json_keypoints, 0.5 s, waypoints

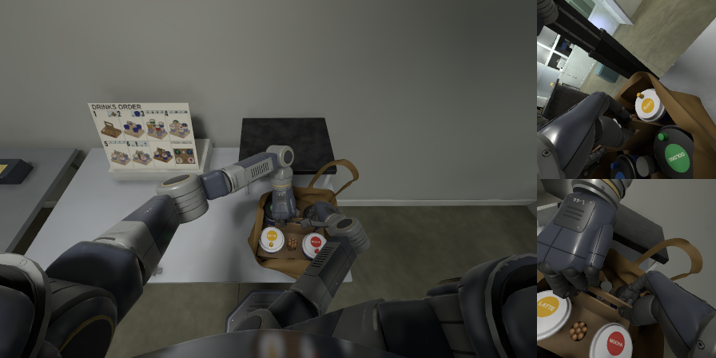R 388 -154 198, 3 20 -98, 99 -11 0, 2, tips 15 38 125, 24 54 126, 6 55 125, -10 40 66, -21 39 59. L 398 -51 195, -2 -21 -98, 100 -10 0, 0, tips 14 -38 124, 24 -51 125, 6 -51 124, -10 -43 56, -22 -42 51. Base. Head 0 56. Camera 105 0 884, 56 0 -83, 0 -100 0
{"right": {"points": [384.7, -178.0, 315.6, 376.8, -152.7, 198.1, 398.6, -155.1, 198.1], "thumb": [15.0, 37.8, 124.8], "index": [24.0, 54.3, 126.1], "middle": [6.1, 55.3, 125.1], "ring": [-10.0, 40.3, 66.0], "little": [-21.5, 38.9, 59.5]}, "left": {"points": [400.0, -26.1, 312.1, 407.5, -52.4, 194.9, 387.6, -50.5, 194.9], "thumb": [13.9, -38.1, 124.1], "index": [23.7, -50.7, 125.1], "middle": [6.1, -50.9, 124.3], "ring": [-10.1, -43.3, 55.7], "little": [-21.9, -41.8, 51.1]}, "base": [0.0, 0.0, 0.000], "head": [0.000, 0.977]}

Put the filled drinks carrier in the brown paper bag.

{"right": {"points": [384.2, -178.0, 315.4, 377.2, -152.7, 197.9, 397.1, -154.8, 197.9], "thumb": [20.1, 76.0, 102.5], "index": [18.9, 34.2, 114.9], "middle": [4.3, 35.2, 113.5], "ring": [-10.0, 40.2, 61.7], "little": [-20.4, 39.9, 55.2]}, "left": {"points": [399.7, -26.3, 313.7, 407.3, -52.7, 196.5, 387.4, -50.7, 196.4], "thumb": [19.5, -76.0, 104.1], "index": [19.1, -36.4, 118.1], "middle": [4.1, -30.5, 110.2], "ring": [-10.4, -42.8, 55.8], "little": [-21.2, -41.0, 51.9]}}
